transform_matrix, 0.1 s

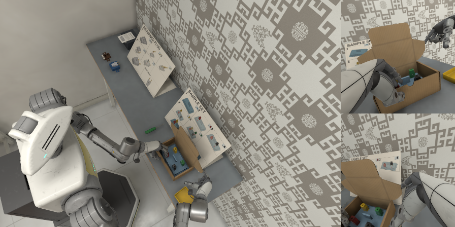R 558 -253 162, 0 70 -71, 100 1 0, 73, tips 9 -10 133, 16 110 135, 7 47 80, -11 43 71. L 469 -53 81, 28 -43 -86, -95 0 -31, 23, tips 15 -31 134, 25 -70 136, 7 -70 135, -11 -43 71. Base. Camera 215 -379 1386, 30 37 -88, 87 -49 8
right matrix: -0.007 1.000 -0.002 0.558 0.710 0.006 0.704 -0.253 0.704 0.004 -0.710 0.162; gripper: 0.073; thumb: 0.009 -0.010 0.133; index: 0.016 0.110 0.135; middle: 0.007 0.047 0.080; ring: -0.011 0.043 0.071
left matrix: -0.129 -0.951 0.281 0.469 -0.903 -0.004 -0.430 -0.053 0.410 -0.309 -0.858 0.081; gripper: 0.023; thumb: 0.015 -0.031 0.134; index: 0.025 -0.070 0.136; middle: 0.007 -0.070 0.135; ring: -0.011 -0.043 0.071
base: 0.000 0.000 0.000

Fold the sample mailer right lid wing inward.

right matrix: -0.009 1.000 -0.001 0.558 0.705 0.007 0.709 -0.249 0.709 0.006 -0.705 0.160; gripper: 0.074; index: 0.016 0.113 0.134; ring: -0.011 0.043 0.070
left matrix: -0.128 -0.951 0.281 0.469 -0.903 -0.005 -0.430 -0.054 0.411 -0.309 -0.858 0.073; ring: -0.011 -0.044 0.071
